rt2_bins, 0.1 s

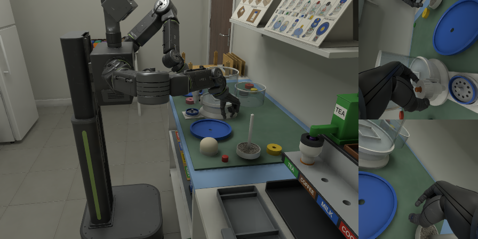R 503 -257 130, 0 0 -100, 95 32 0, 9, tips 13 24 105, 13 55 105, 6 36 62, -8 34 55, -18 34 49. L 422 27 144, 24 40 -89, -85 53 1, 22, tips 12 -15 104, 13 -63 105, 6 -36 62, -8 -34 55, -18 -33 49. Base. Camera 173 -1239 603, 12 89 -43, 99 -13 -1

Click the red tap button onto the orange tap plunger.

0 128 128 128 128 128 128 225 128 128 128 128 128 128 128 128 128 128 128 128 128 128 128 128 127 128 128 128 111 189 128 125 128 128 129 128 128 128 128 128 128 128 128 128 128 128 128 128
